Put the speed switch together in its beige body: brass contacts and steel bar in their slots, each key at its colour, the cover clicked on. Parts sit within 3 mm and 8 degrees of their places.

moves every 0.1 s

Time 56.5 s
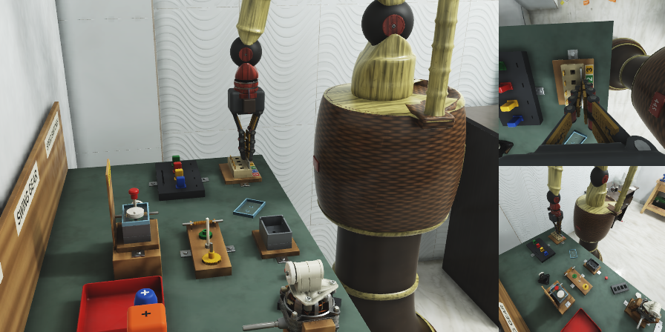C523 R499637599500600500598500520002e531468600

R501504501
R501504501
R501503501
hold
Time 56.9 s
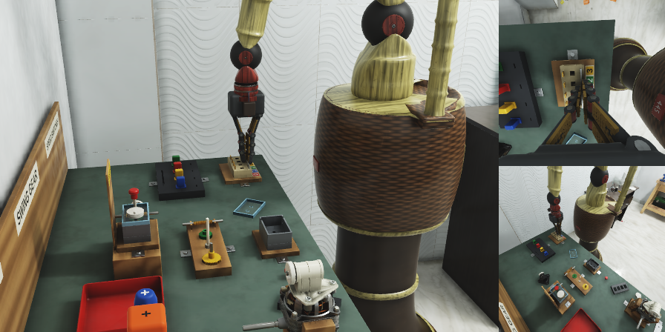C523 R499639599500600500598500520002e529470600

R501499500
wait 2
R501499501500500500510
R501499501500500500507
hold
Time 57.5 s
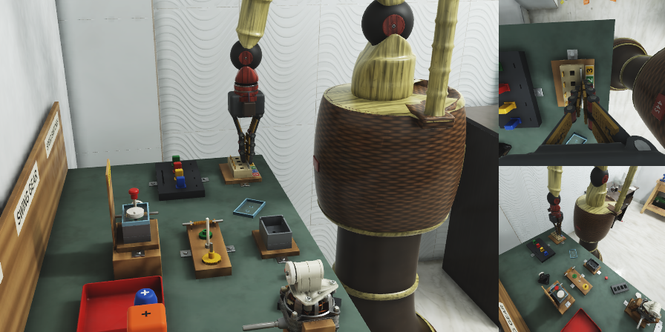C523 R499639599500600500598500520004e529470600

hold
hold
hold
hold
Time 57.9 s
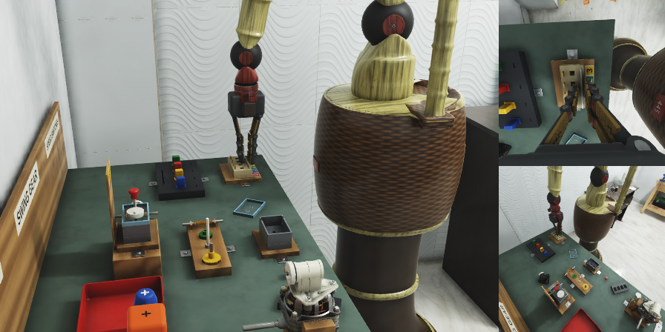C523 R499639599500600500598500520013e529470600

hold
hold
hold
hold
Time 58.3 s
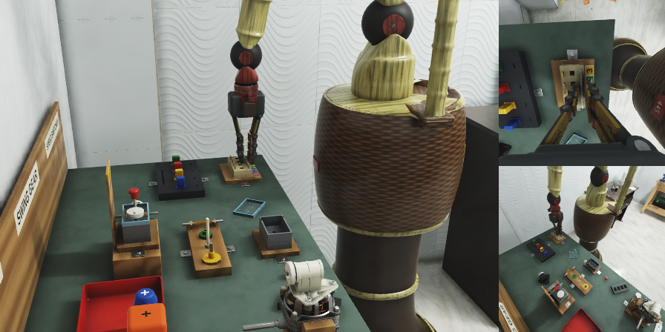C523 R499639599500600500598500520013e529470600

hold
hold
hold
hold
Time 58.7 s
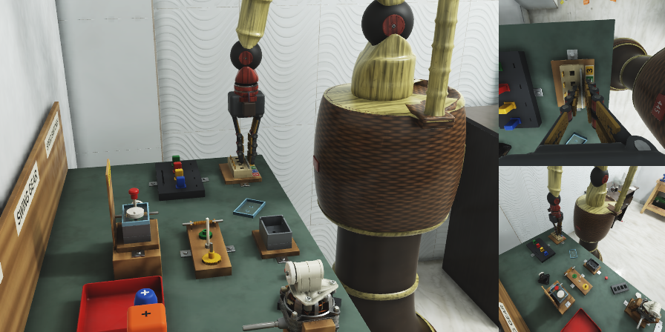C523 R499639599500600500598500520013e529470600

hold
R500493501
R500486500500500500517
R500478500
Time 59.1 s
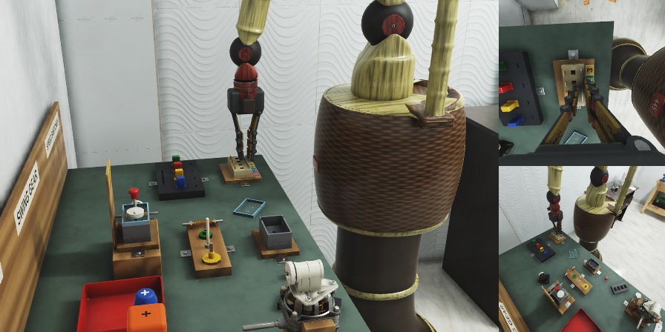C523 R499636599500600500598500520013e531468600

R497474498
R484474492
R471478485
R460487480500500500500
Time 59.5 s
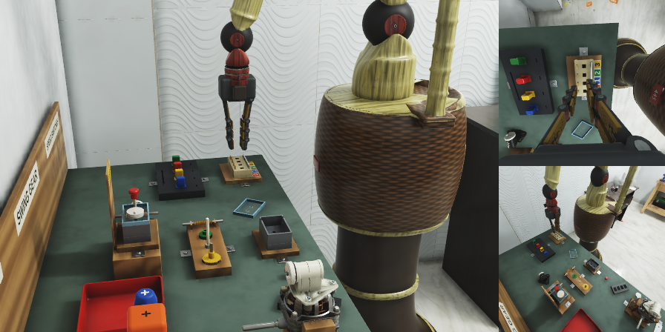C523 R491627595500600500598500520024e536463599

R456495477
R454498476
R454498476
R454498476
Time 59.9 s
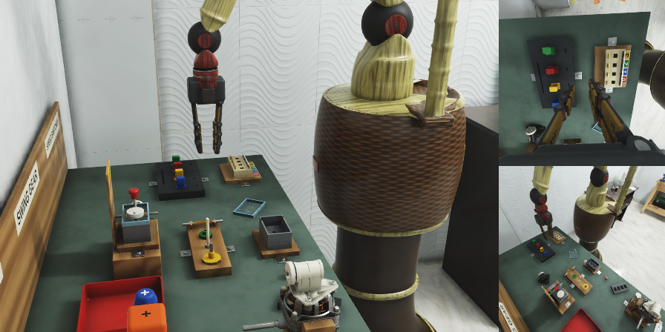C523 R471627585501600500598499520030e527467593

R456500477
R461509480
R469519484
R482525491
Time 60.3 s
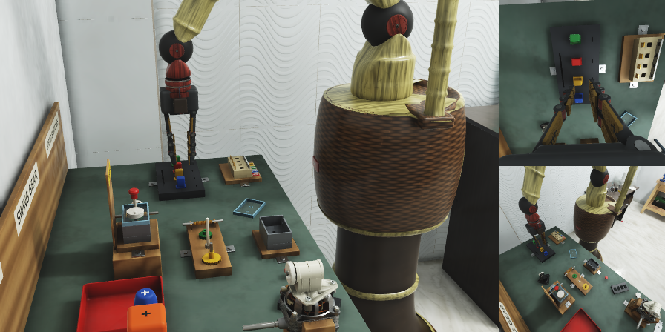C523 R456632577501600500598499520030e517475589

R492523497
R500517501
R502509502
R501503501
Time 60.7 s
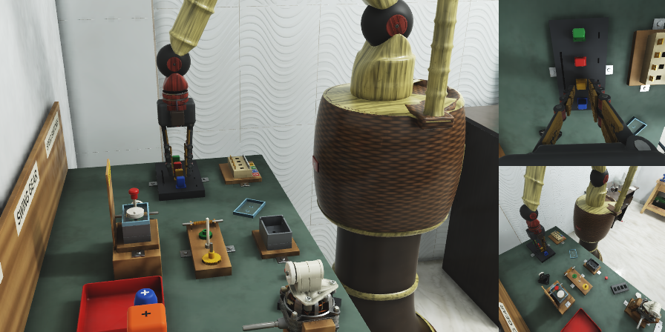C523 R455639577500600500598500520030e512481588

hold
hold
hold
R501498502500500500470
hold
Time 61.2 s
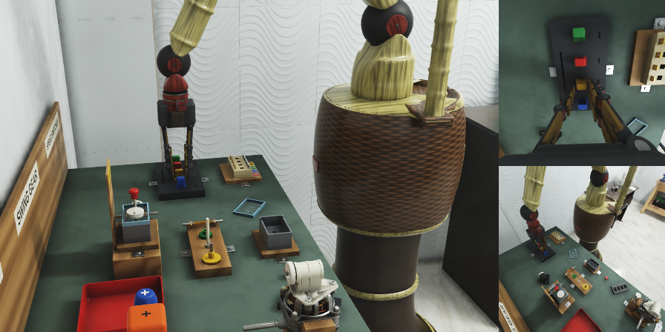C523 R455639577500600500598500520030e512481587

hold
hold
hold
hold
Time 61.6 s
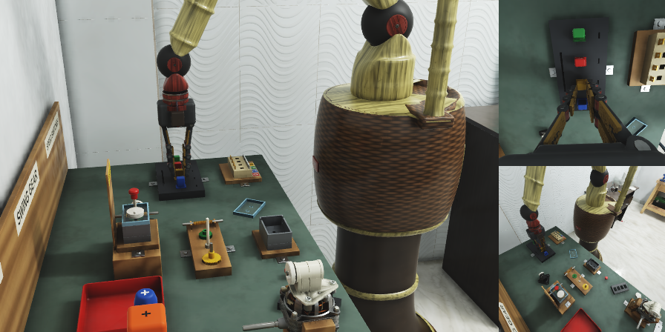C523 R455639577500600500598500520020e512481588

hold
hold
hold
hold
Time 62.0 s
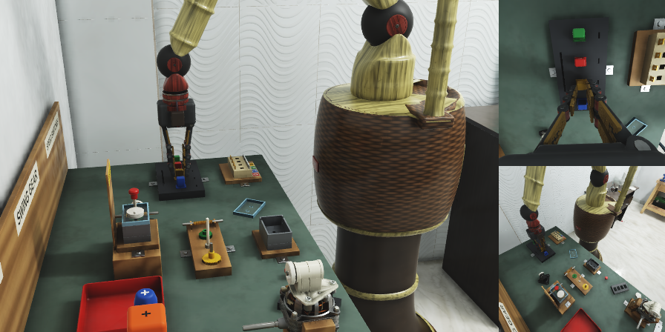C523 R455639577500600500598500520020e512481588

R501490501
R502481501
R508471506
R517470513
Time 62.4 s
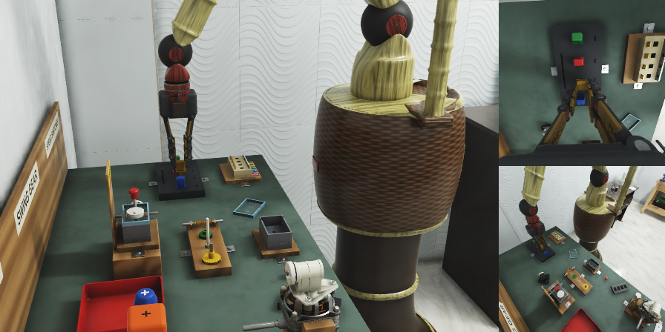C523 R457631578500600500598500520020e516476588

R530476524
R542488533
R548496538
R549499538
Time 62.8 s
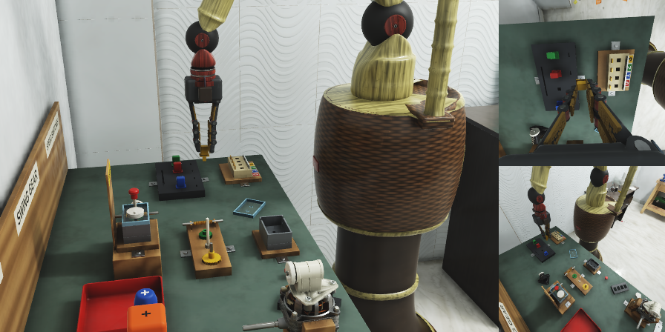C523 R474627591499600499598501520020e526468595

R548499537
R547501535
R538504529
R528507521
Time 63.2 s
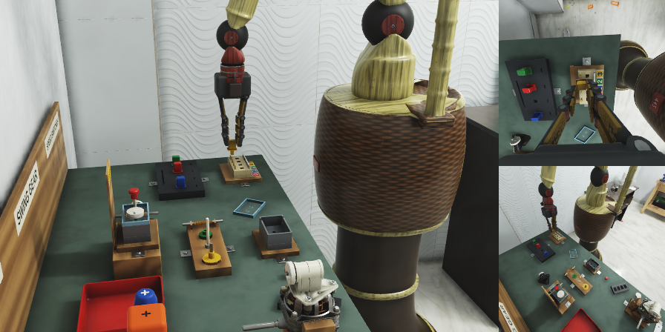C523 R491628603500600499598501520020e535463602

R514508512
R505507504e490503501
hold
R500500500
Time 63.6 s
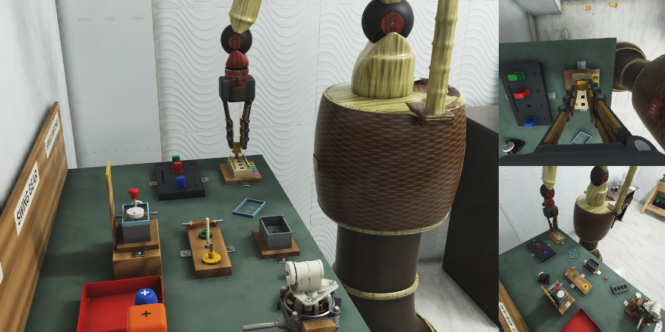C523 R493631605500600500598500520020e533464604

hold
hold
hold
R501500500
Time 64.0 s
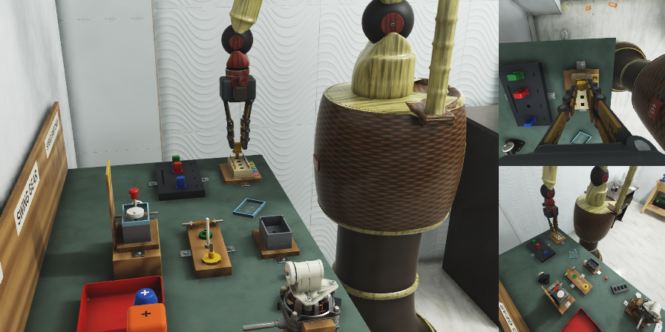C523 R493631605500600500598500520020e533464604

R501502500
R501504500
R501504501
R501504501
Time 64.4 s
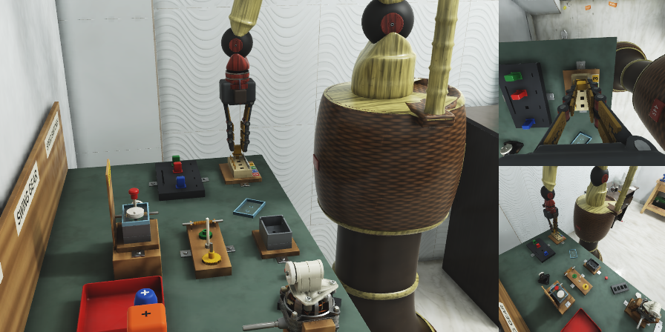C523 R493633605500600500598500520020e531466604

R501504501
R501505500
R501505500
R501504500
